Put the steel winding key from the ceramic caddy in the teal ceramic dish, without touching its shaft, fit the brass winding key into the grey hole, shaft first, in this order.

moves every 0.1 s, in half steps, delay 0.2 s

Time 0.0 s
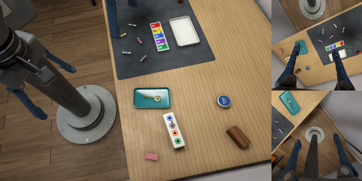C564 R436600295500600500461500408124e376539237 L479602356500600500538500592124e488557437

hold
L500500498
L503502488498496504500
L507506471495490510500
L512512447490482517500
L518518422485474525500e514520463
L523522398480464534500e517526454
L529528374477456542500e518534444
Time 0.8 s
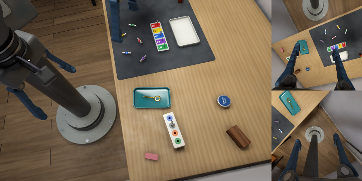C564 R436600295500600500461500408124e376539237 L480603351495600497533505594124e489558435

L536534353475444550500e517546435
L543540338472436557500e516556427
L552546329471426561500e512566427
L563552326473418565500e508574426
L574560331475412568500e502580428
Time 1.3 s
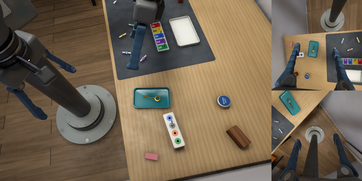C564 R436600295500600500461500408124e376539237 L486609327470593477498523597124e492565423

L583566342478410570500e495582433
L589572359481410566500e490582439
L593576379485414563500e488578446
L591576401488422555500e485572456
L582572424491432547500e484562464
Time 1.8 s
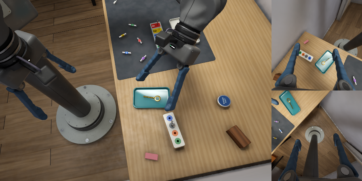C564 R436600295500600500461500408124e376539237 L500620296455570445438520576124e493578409

L568560447494446538500e485550474
L550546465495460526500e490536485
hold
L515514492499486508500
hold
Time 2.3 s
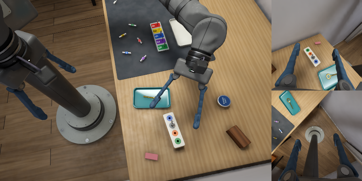C564 R436600295500600500461500408124e376539237 L514632284462556426411501546124e490589401

hold
hold
hold
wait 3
L500510500500496498460
L500520500500488498460
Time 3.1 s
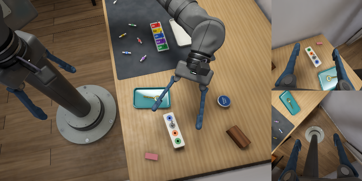C564 R436600295500600500461500408124e376539237 L515633283464555424409499542124e490591401

L502538500500478498460
L502552500498468500500
L502560500498464500460
L502562500498466500460
L500554500498474500460
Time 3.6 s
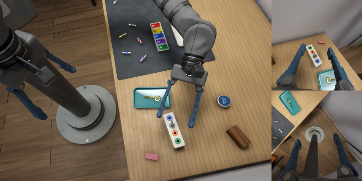C564 R436600295500600500461500408124e376539237 L515639283473555421405500532084e489593404

L502546500498484500460
L500536500
L500526500500496500460
L500516498500498500484
hold
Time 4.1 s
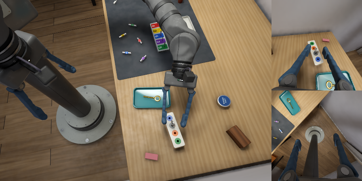C564 R436600295500600500461500408124e376539237 L516648283485554417402501519036e486599410

hold
L500500500500500500470
hold
hold
hold
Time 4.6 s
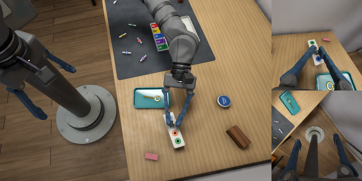C564 R436600295500600500461500408124e376539237 L516650283485554417402500518003e486600409

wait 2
L500494500
L500486500
L500472500
L500460500
L498452502502500500500
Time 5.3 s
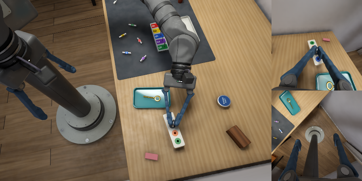C564 R436600295500600500461500408124e376539237 L516649283485554417402501518002e486600410

L496448504506500501500
L493454509514496503500
L487466513524494505500
L482478518533490508500
L477490524541488508500
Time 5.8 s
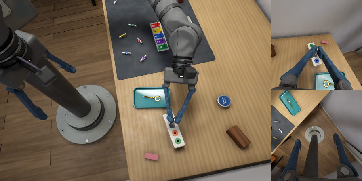C564 R436600295500600500461500408124e376539237 L515641284486556418402500517002e488595411

L475496529548486507500
L475500531550484507500
L475502531550482505500
L475504531550480503500
L475506531550480503500
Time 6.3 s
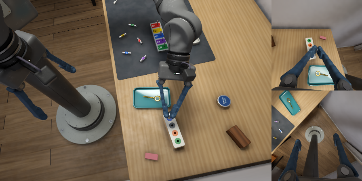C564 R436600295500600500461500408124e376539237 L511638288488574434401492509002e492583410

L475508531550480501500
L473508531550478501500
L473510531548478499500
L473512531549478497500
L475514531549478497500
